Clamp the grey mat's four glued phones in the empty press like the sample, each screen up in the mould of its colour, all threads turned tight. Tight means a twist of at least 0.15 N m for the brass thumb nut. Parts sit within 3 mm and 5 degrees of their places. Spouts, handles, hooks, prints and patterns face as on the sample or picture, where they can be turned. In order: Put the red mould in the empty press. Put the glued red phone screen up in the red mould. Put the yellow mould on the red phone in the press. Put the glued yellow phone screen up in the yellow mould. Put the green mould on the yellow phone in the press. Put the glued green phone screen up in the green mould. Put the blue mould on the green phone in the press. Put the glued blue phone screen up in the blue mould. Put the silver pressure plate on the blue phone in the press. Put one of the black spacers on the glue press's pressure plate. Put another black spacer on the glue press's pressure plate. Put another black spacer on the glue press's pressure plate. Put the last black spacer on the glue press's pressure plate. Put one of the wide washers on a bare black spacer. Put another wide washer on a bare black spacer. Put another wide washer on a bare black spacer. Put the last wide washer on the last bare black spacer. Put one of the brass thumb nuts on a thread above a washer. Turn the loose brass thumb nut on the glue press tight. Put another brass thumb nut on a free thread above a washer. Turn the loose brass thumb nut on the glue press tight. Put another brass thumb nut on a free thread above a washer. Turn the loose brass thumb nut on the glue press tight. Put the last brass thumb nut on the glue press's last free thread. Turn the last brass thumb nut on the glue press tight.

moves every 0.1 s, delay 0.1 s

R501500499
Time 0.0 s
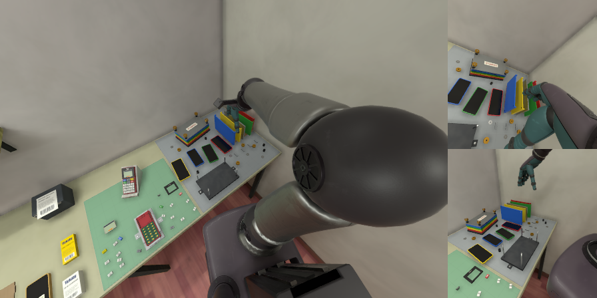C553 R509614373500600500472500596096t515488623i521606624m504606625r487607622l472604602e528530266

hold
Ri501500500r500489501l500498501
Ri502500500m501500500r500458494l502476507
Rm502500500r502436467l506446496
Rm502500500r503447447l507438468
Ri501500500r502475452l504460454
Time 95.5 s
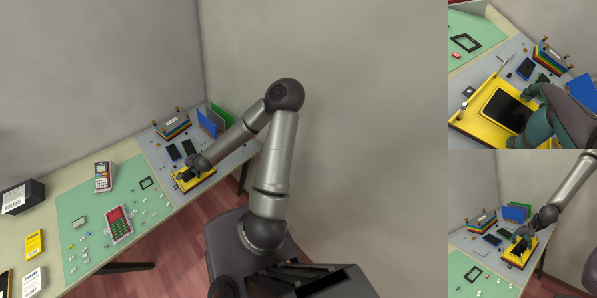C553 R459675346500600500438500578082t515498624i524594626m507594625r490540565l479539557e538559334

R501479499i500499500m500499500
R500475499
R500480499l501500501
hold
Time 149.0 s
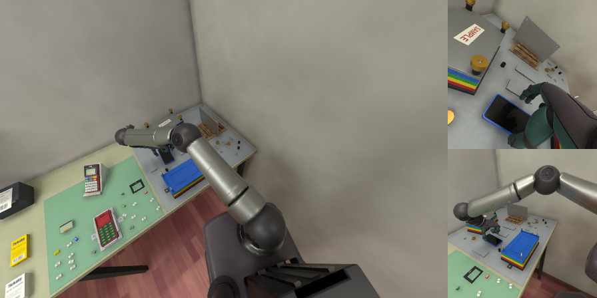C553 R413675378500600500583500555070t514504624i524589626m506589625r490540566l479540559e469594330

hold
R502499499
R502500498
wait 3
R502507500
R502515500500501500500
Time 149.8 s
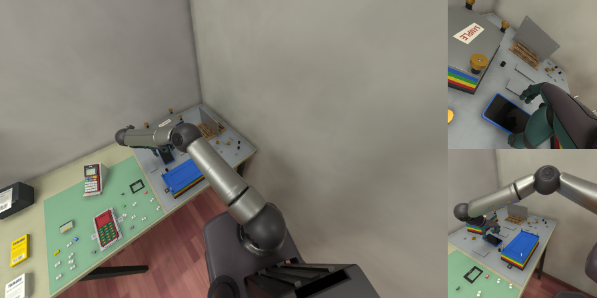C553 R413676377500600500583500555070t514504624i524589626m506589625r490540566l479540559e469594331

R502519500
R501515499
R501509499
hold
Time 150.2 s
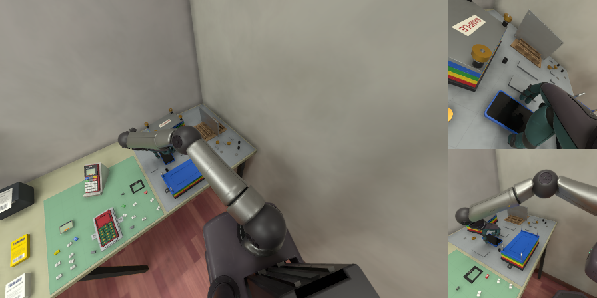C553 R413682377500600500584500555070t514504624i524589626m506589625r490540566l479540559e468598331

hold
hold
Rt501506500i500496500m500495500
hold
Rt500506500i500496500m500495500
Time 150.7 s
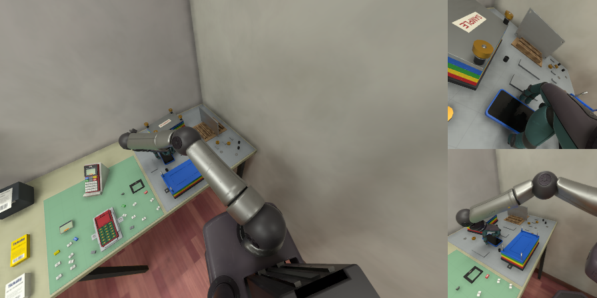C553 R413683378500600500584500555066t515506624i524588626m506587625r490540566l479540559e468598331

Rt500505500i500496500m500495500
Rt499500500i500496500m500495500
Rt500499500i500496500m501500500
Rt500504500i500499500m500499500
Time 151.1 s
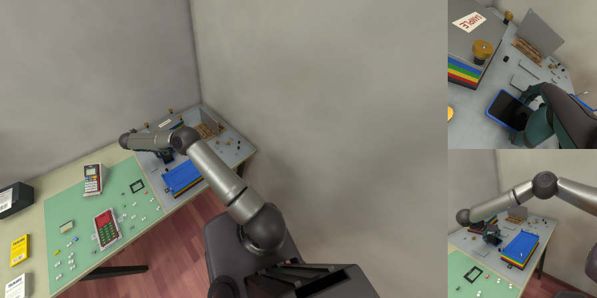C553 R413683378500600500584500555060t515508624i524583626m506583626r490540566l479540559e468598331

Rt501514499i499497500m500496499r500501498l500500498
Rt501522498i499494499m499491498r500500497
Rt501522497i499491499m500490498l501500497
R502498499t501521497i499489499m500488498r500500497
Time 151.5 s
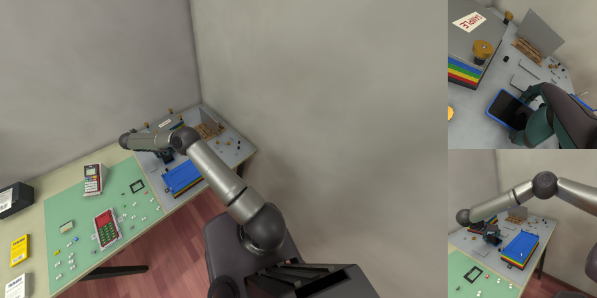C553 R413683378500600500584500555057t515511624i524583625m506583625r490540564l479540557e468598331

R502492499t501521497r500500497l501501498
R501483499500498500500r500500497l500500498
R501465500500489500500r500500497l500500498
R502449498500477500500
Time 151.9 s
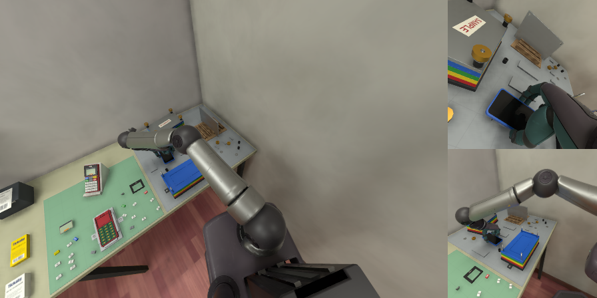C553 R413678377500600500581500558057t515511624i524583625m506583625r490540561l479540555e470594331

R509440492500464501500r500501497l500501498
R517442483500456500500
R529455472500452500500
R537470463500452500500r500501498l500501498e565432485
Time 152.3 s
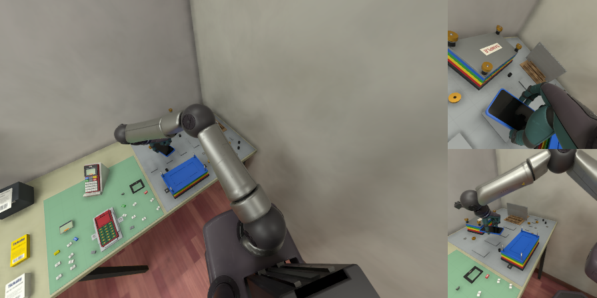C553 R417658373500600500545500590057t515511624i524583625m506583625r490541558l479541553e487569330

R545484454500452500500
R551492448500452500500
R555498445499452499500r499501499
R556502444499452499500
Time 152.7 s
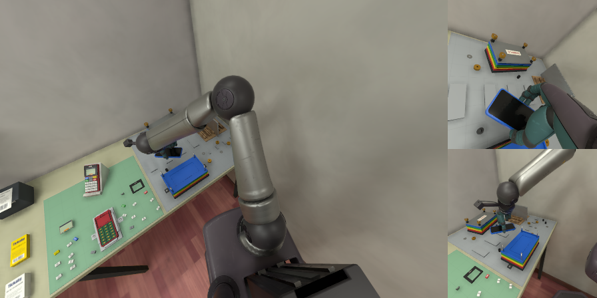C553 R433654357499600501487499599057t515511624i524583625m506583625r490541556l478542551e510548321

R549512451499455499500
R538526461499461500500
R523533475499472500500
R512532486
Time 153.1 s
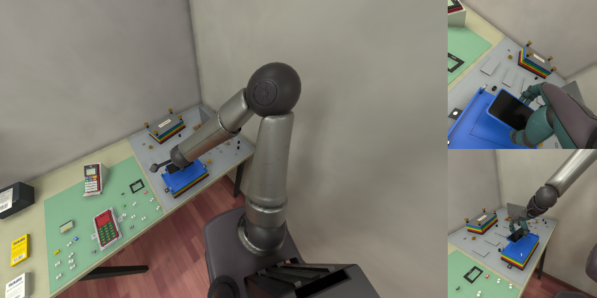C553 R447661343500600501442500581057t515511624i523583625m506583625r490542556l478542551e523542315

R504522494
R501511498499499500500
hold
hold
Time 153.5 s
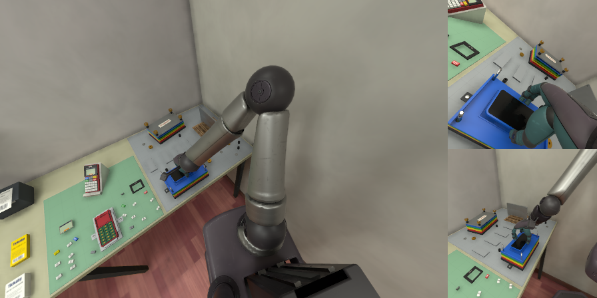C553 R448667341500600499438501578057t515511624i523583625m506583625r490542556l478542551e523546320

hold
hold
hold
R501499500
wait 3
R502502499t500521497i500490499r500501499
R502505499e502507510
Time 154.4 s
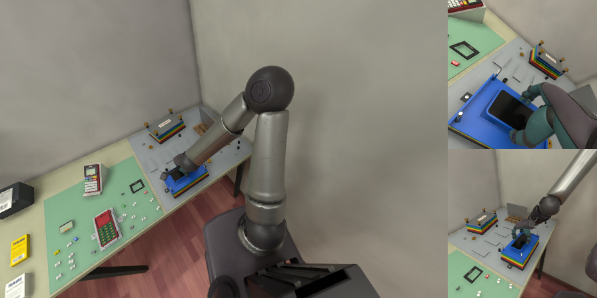C553 R448667341500600499438501578057t515511624i524583625m506583625r490542556l478542551e523546320

R502506499e501508511
R501505499e500507509
Re499503504
hold
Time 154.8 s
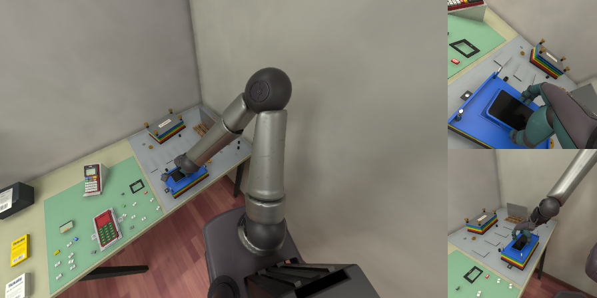C553 R448669341500600499438501578057t514511624i524583625m507583625r490543556l478542551e523548324

hold
hold
R501500499500501500500
hold
hold
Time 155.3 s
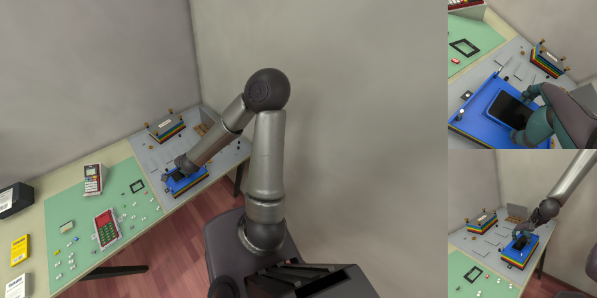C553 R448670341500600499439501579057t514511624i524583625m507583625r490543556l478542551e522549324

hold
Rt501516499i499493500m499491499
R501499499500501501500t500505500i500498500m500497500
Rt500499500i500501500m500501500
Rt500497500i500503500m500503500
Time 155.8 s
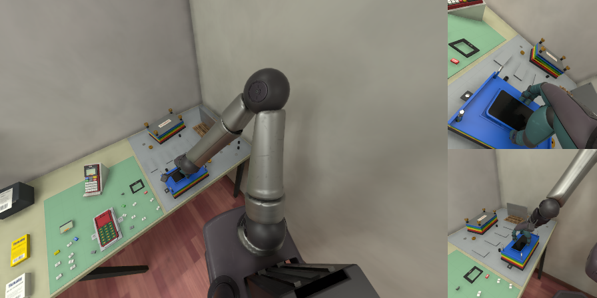C553 R448670341500600499439500579059t514510624i524584625m507584626r490543556l478542551e522549324

Rt500496500i500505500m500505500
R501498500t500493500i500507500m500507500r500500503l501498502
R501494500500499500500t501495500i500505500m500505500r500499503l501497503
R501489500m500502500r500498507l500499504
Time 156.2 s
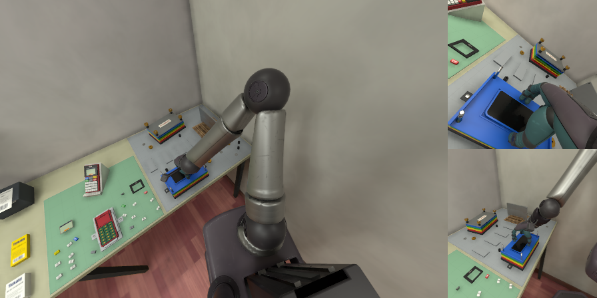C553 R448669341500600499439500579072t514504625i524590625m507591626r490542558l479540553e523548324

R501481499r500499505l500499503
R501476499l500500502
R501480499r500500502l500500502
Rr500500502l501500502
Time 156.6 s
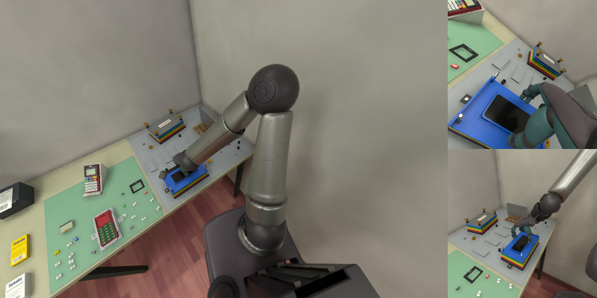C553 R448662341500600499439500579072t515503624i524591625m507591626r490541563l478539556e524543316

Rr500500502
Rr500500502l501500502
Rl500500502
R501501499
R502510499501500500500r500499501
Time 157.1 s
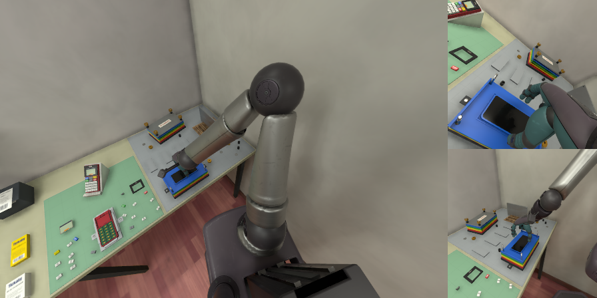C553 R448662341500600499439500579072t515503624i524591625m507591626r490541565l479539559e524542315

R502519499
R502522499
R501518499
R501510498
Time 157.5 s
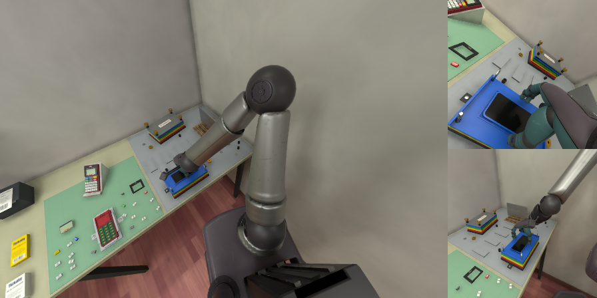C553 R448668341500600500439500579072t515503624i524591625m507591626r490540566l478539559e522547322

R501504498
hold
hold
Rt500505500i500495500m500495500
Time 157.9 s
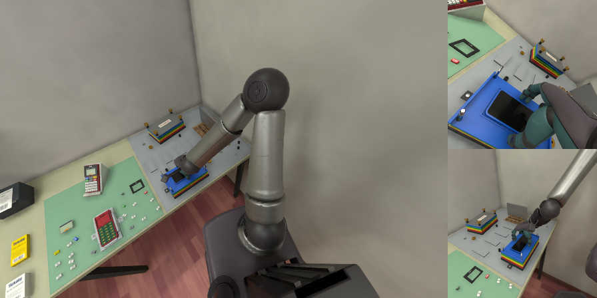C553 R448670341500600500439500579072t515503624i524591625m507591626r490540566l478539559e522548323

hold
Rm500495500
Rt500504500i500495500m500495500
Rt500504500i500495500m500495500
